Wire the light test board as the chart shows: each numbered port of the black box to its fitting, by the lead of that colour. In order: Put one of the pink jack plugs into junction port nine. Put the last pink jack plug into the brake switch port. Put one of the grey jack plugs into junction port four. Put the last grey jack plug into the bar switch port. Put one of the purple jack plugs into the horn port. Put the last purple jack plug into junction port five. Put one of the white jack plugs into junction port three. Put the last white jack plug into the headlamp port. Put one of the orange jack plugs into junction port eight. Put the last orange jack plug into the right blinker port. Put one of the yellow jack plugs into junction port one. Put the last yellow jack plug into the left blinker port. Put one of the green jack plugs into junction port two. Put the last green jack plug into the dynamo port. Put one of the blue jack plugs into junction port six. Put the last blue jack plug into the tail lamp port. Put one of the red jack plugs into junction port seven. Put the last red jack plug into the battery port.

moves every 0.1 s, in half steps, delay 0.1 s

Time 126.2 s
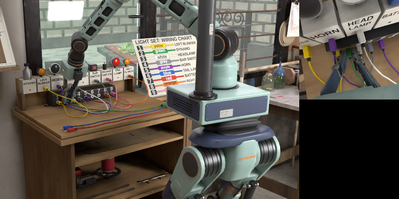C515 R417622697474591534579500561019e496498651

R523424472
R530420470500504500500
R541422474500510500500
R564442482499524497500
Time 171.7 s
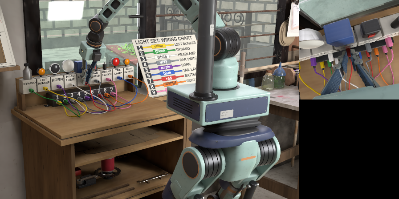C515 R434606717475591533580500560011e511488658

hold
R494502511
R499502504
R499502502
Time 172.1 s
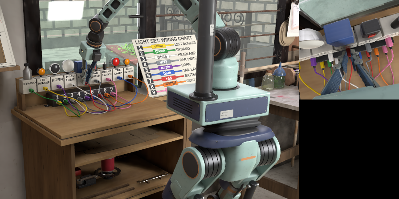C515 R434606717475591533580500561011e511488658

R500502500
hold
hold
R502500501500500500510
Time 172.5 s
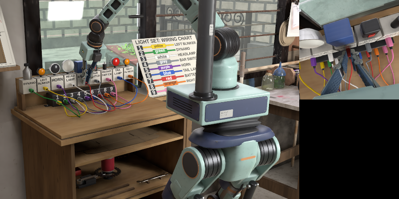C515 R434606717474590534580500560011e511488657

R502500501500500500507
hold
hold
R505492491
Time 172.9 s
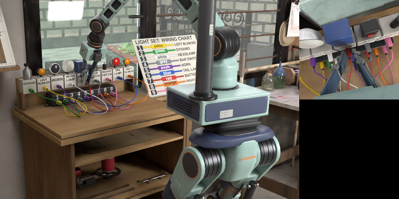C515 R434606717474590534580500560019e511488657

R516474478
R528456461
R538446448
R547444438500500500540
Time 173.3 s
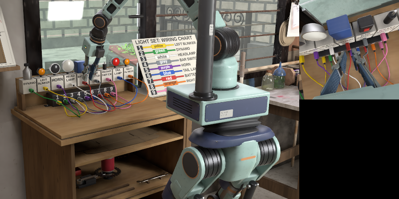C515 R440598709473590534580501561019e518479650

R552446431499500497540
R555448428499500497540
R555450428499500497535
R550456437
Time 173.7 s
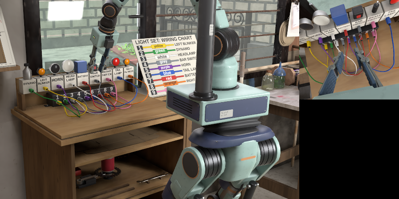C515 R450588696473590534580501561043e527471641

R538468452
R521482469
R508492488
hold
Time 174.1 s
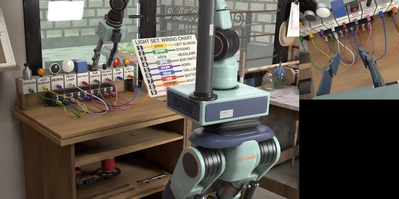C515 R456581687474590534579500561059e538465632

hold
hold
hold
hold
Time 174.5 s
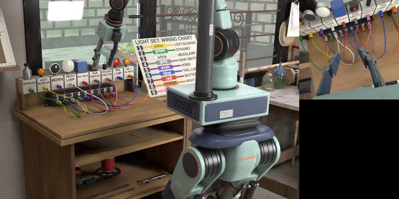C515 R457581687474591533580500561059e538465632

hold
hold
hold
hold
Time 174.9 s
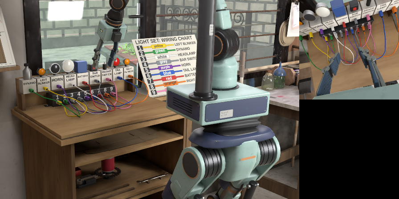C515 R457581687474591533580500561059e538465632

hold
hold
hold
hold
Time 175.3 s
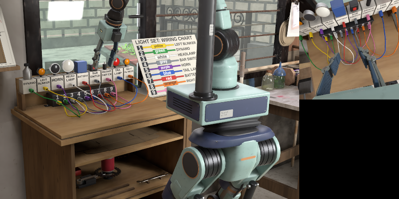C515 R457581687474591533580500561059e538465632

done
